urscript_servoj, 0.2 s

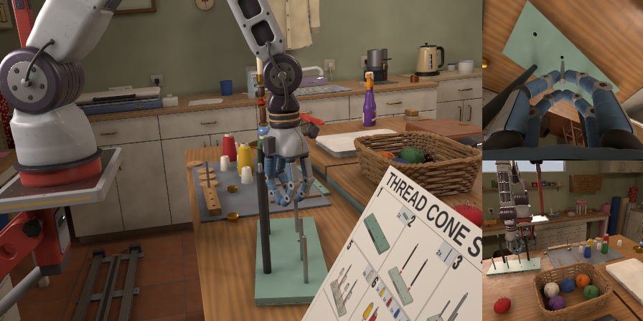R joints 12 38 120 0 22 47, 677 -96 129, 0 0 -100, 51 -86 0, 4, tips 18 -9 146, 18 10 146, -18 5 146, -18 -6 146. Torso joints 523. Base. Camera 487 -947 458, 11 96 -27, 99 -14 -8
servoj([0.2043, 0.6635, 2.0919, -0.0005, 0.3851, 0.8286])
rq_move(248)
set_thumb([0.018, -0.009, 0.146])
set_index([0.018, 0.010, 0.146])
set_middle([-0.018, 0.005, 0.146])
set_ring([-0.018, -0.006, 0.146])
set_torso([0.523])
set_base([0.000, 0.000, 0.0000])

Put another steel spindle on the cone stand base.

servoj([0.2042, 0.6796, 2.0927, -0.0003, 0.3638, 0.8288])
rq_move(255)
set_thumb([0.018, -0.004, 0.144])
set_index([0.018, 0.001, 0.143])
set_middle([-0.018, -0.005, 0.142])
set_ring([-0.018, 0.004, 0.142])
